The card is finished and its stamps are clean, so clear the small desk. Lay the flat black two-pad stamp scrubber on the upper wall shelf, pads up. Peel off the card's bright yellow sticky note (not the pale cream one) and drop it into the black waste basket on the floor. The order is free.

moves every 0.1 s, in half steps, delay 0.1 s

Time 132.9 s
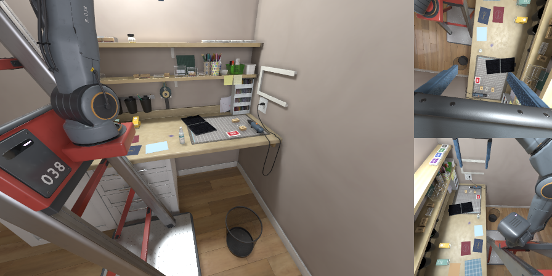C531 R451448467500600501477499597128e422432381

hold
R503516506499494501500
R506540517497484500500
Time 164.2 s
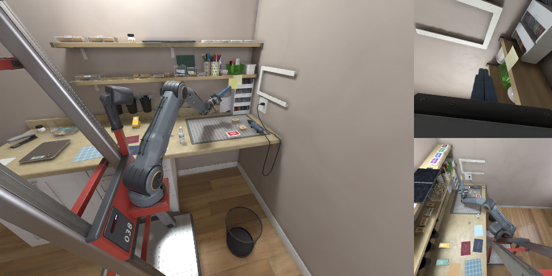C531 R549562539579451537470520593000e461537428

R531536380477500517500
R530540381480500517500
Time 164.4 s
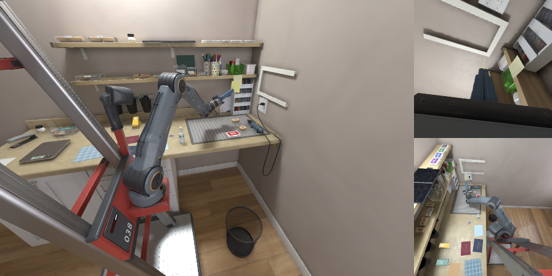C531 R553565526581459542467527590000e460528418

R531544382483500519500
R530550384484500521500
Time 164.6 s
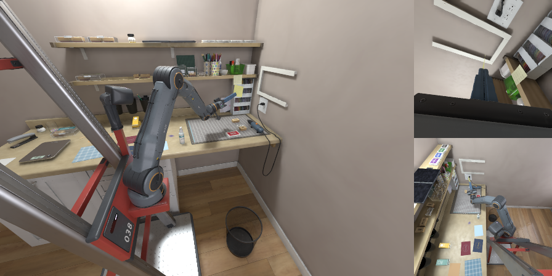C531 R556570513583467545465532588000e459523408

R530556387483500522500
R530560387483502522500
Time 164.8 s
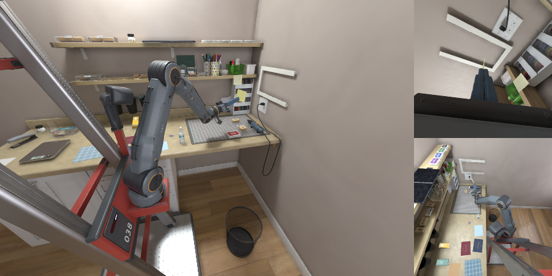C531 R559576500585477547462534586000e459518400

R527564387484504523500
R526572391487504526500
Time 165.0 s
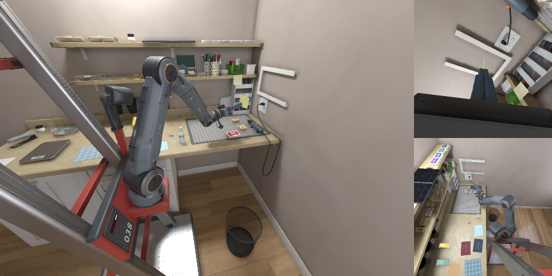C531 R562582488587487548459537584000e457515393

R526576394489504527500
R525582395487504529500
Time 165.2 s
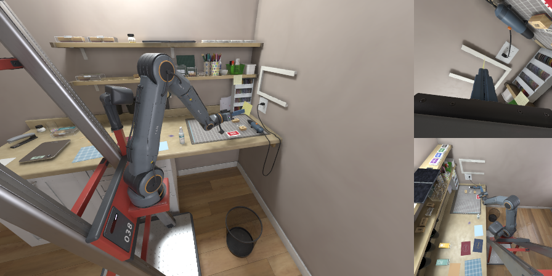C531 R565592473588500547456536582000e457514387

R522588398486506530500
R521594403487506532500
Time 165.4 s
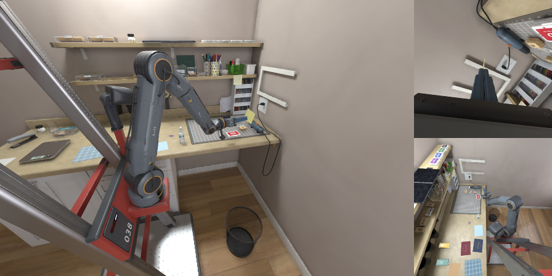C531 R567599465588509546454535581000e457512383

R518598409489508533500
R516602411487508535500
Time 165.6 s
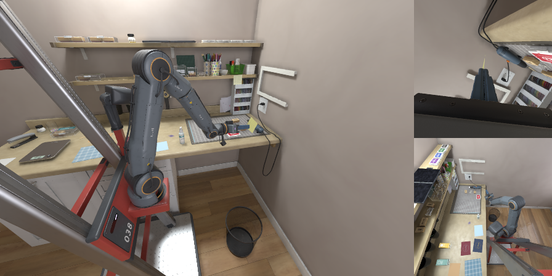C531 R569610454587521544451533581000e458512380

R514608416488508537500
R513612417488508537500
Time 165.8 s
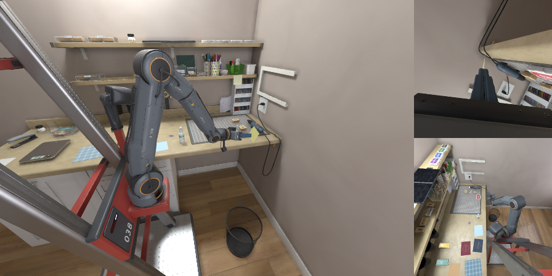C531 R570621445585534540449530581000e460513379

R511616426489510539500
R509618430489510539500
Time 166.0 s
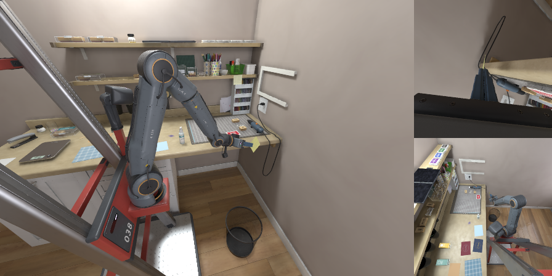C531 R572634436580547536448526581000e465514379

R505620435488510540500
R504624436486510542500
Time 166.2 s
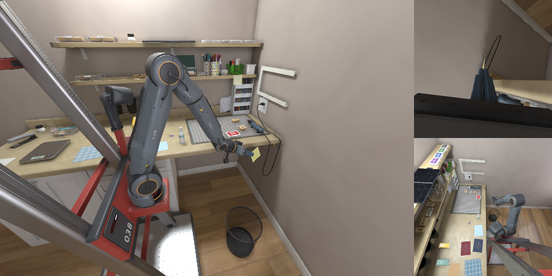C531 R572647429574560532447522582000e472516380

R502626442489510542500
R500626446491512543500
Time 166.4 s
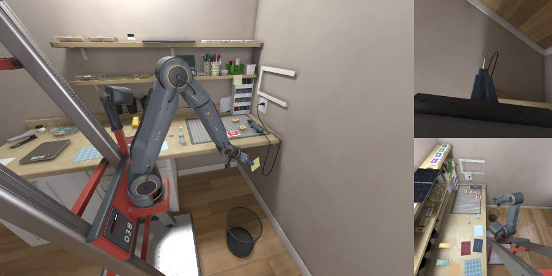C531 R573661423564572526447517583000e480520381

R498626452491516543500
R497628456492520541500
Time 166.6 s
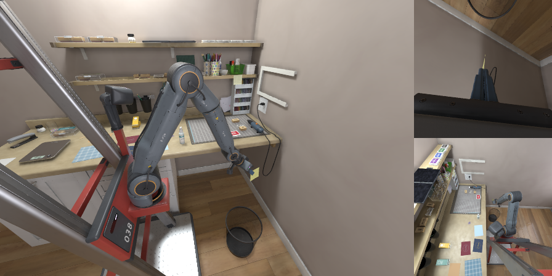C531 R573674417553582521449511585000e489526383

R495628461492522541500
R494628465492520541500
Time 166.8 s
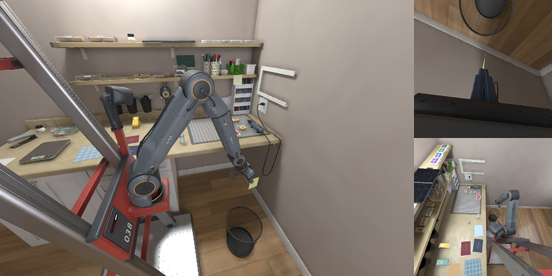C531 R572688413541590515454506589000e499534385

R494628468492520539500
R494626468492518536500
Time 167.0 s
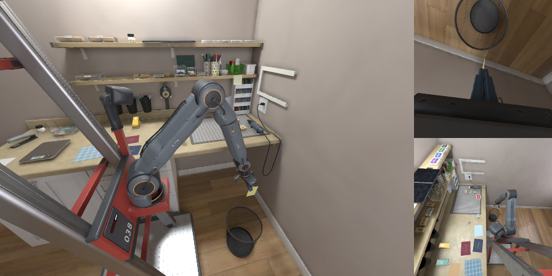C531 R572703409527596510460501592000e509543387

R493620472490514534500
R493610475490510529500
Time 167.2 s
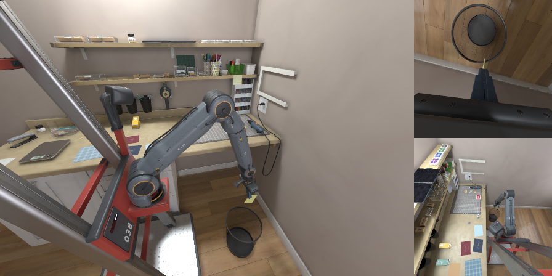C531 R571716406515599506467499594000e518555388

R495584482491506522500
R497556486494502513500
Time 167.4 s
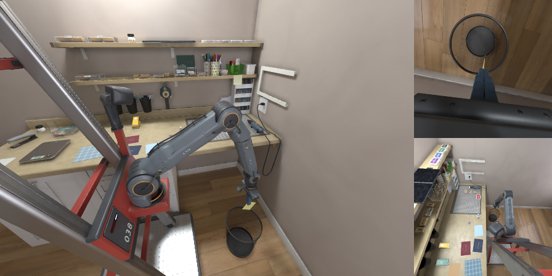C531 R570728403504600502470499595000e523564389

R498526493497500506500
R500506500499500501500
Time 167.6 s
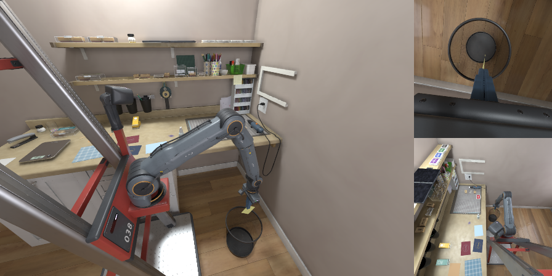C531 R570733402500600500470500595000e525567389

hold
R500500500
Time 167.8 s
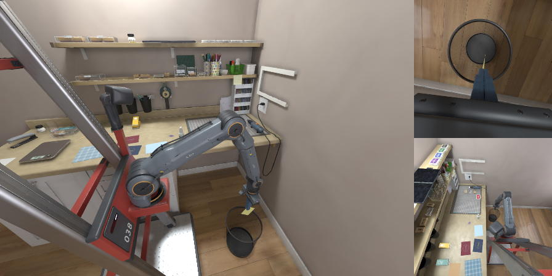C531 R570733402500600500470500595000e525567390

R500504497
R500524494
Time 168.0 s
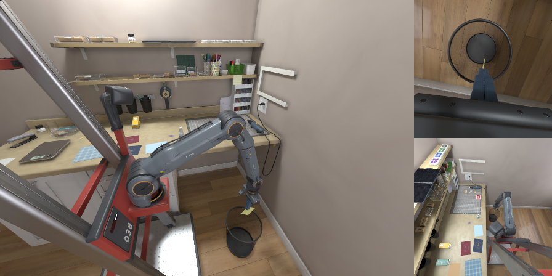C531 R570733402500600500470500595000e525568389

R499550489500502500500
R502580483500504500500
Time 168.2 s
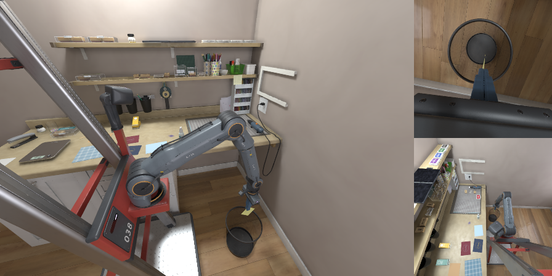C531 R570738401500600500471500596000e527572389

R501602482500504500500
R499614486
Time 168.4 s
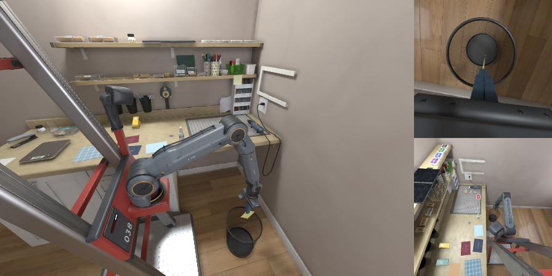C531 R570749399499600500472500596000e531581389

R500614492
R500614497
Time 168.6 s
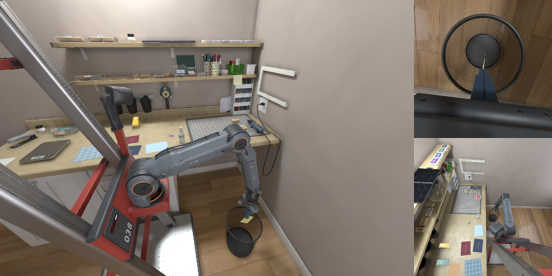C531 R570759398499600500472500596000e534592389

R499614499
R500614500
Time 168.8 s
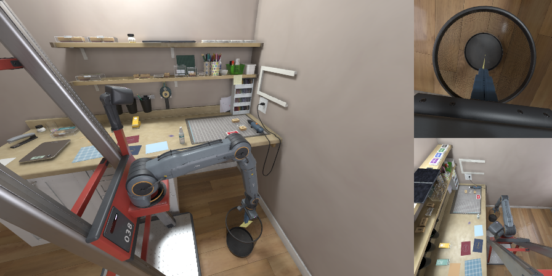C531 R570771398499600499472500596000e536604390

R500612500
R500612500
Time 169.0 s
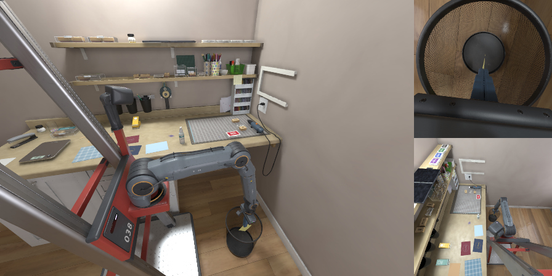C531 R570784398499600499472500596000e536617390

R500612500
R500604500
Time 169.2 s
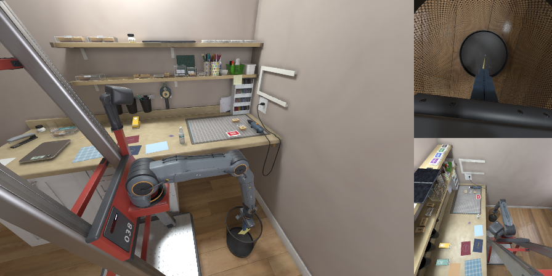C531 R570796398499600499472500596000e535629389

R500592500
R501568501
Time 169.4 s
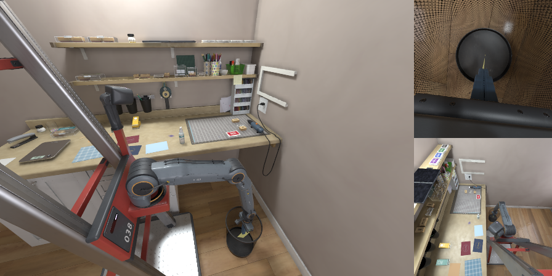C531 R570807398499600499472500596000e533641389

R501546501
R503530500
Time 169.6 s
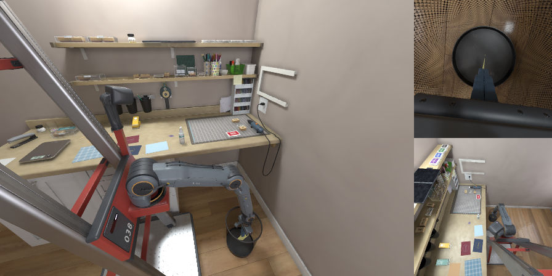C531 R570814398499600499472500596000e531647388

R500522500501502499540
R500518500
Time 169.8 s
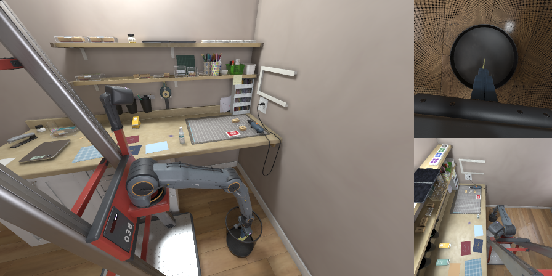C531 R570816398499600500472500596000e530648388

hold
hold
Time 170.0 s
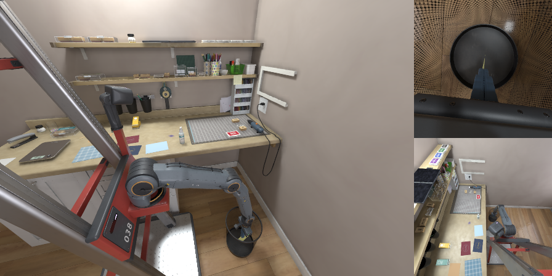C531 R570816398499600500473500596005e530649388

hold
hold
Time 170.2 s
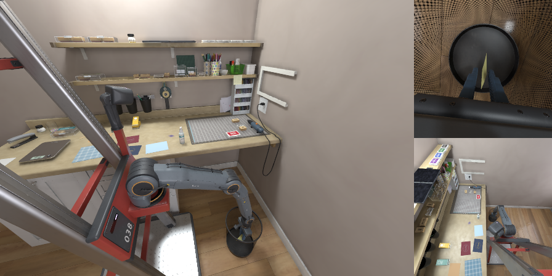C531 R570818398499600500473500596040e530650388

hold
hold
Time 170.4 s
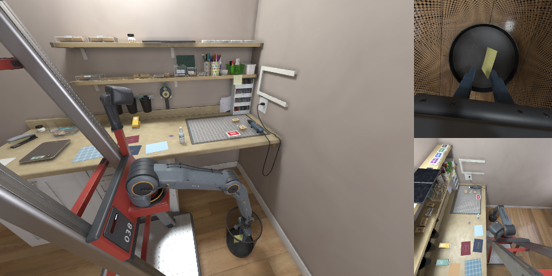C531 R570818398500600500473500596040e530650388

R500470500500500500507
R500438500500500500521
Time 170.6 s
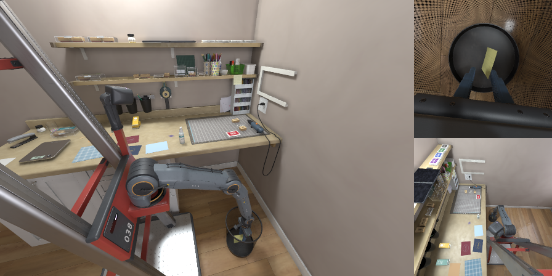C531 R570818398500600500473500596040e531648388

R504402501
R500380500500500500536
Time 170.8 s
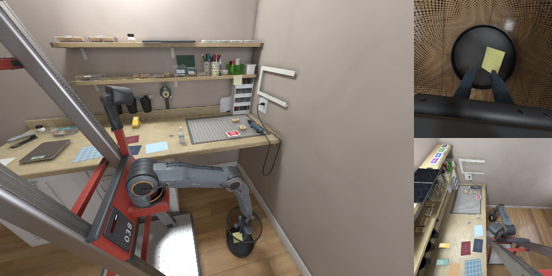C531 R570809398500600500473500596045e534636389

R501364501
R500362500499500501515
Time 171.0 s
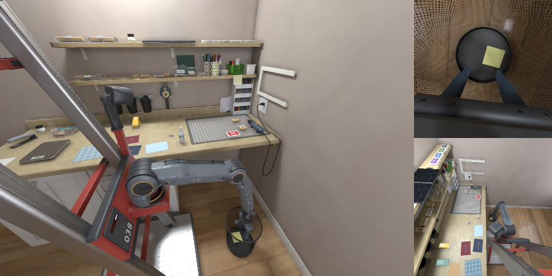C531 R570795398501600500473500596076e536621389

R500360500
R500362500500500503513
